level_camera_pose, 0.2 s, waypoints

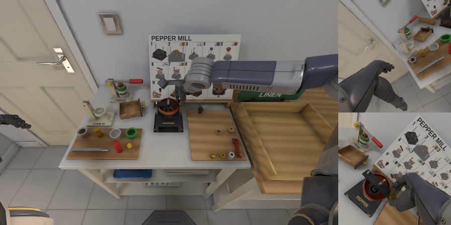R 50 425 438, 0 100 0, -19 0 98, 16, tips 14 30 124, 24 62 126, 6 61 125, -10 42 57, -22 41 52. L -477 382 218, 0 100 0, 0 0 -100, 96, tips 15 12 123, 21 -106 124, 4 -106 125, -13 -107 122, -28 -104 102. Base. Head 0 49. Camera 579, 0 75 66, 100 0 0
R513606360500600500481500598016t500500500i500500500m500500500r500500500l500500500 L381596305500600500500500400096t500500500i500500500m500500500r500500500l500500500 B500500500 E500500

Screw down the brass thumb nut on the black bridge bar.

R512606360500600499524501597001t505524492i497488496m500490496r500502499l500501499 E501500
